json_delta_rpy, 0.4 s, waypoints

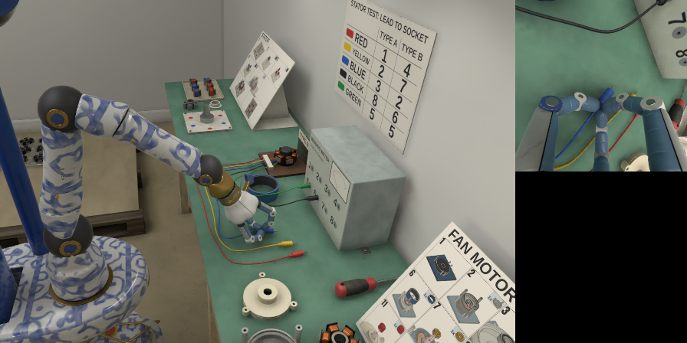R 542 -61 798, 57 -5 -82, 34 -90 29, 5, tips 0 -11 132, 10 6 130, -8 5 132. Base. Camera 283 -843 1539, 24 80 -56, 96 -26 4

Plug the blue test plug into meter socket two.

{"arm": {"position": {"x": 66.0, "y": 40.6, "z": 65.3}, "rotation": {"roll": 0.0, "pitch": -1.3, "yaw": 0.5}, "grip": 0.00, "thumb": {"thumb_x": 0.0, "thumb_y": 5.6, "thumb_z": -3.4}, "index": {"index_x": -5.5, "index_y": -3.6, "index_z": -3.3}, "middle": {"middle_x": 7.6, "middle_y": -5.5, "middle_z": -6.5}}}
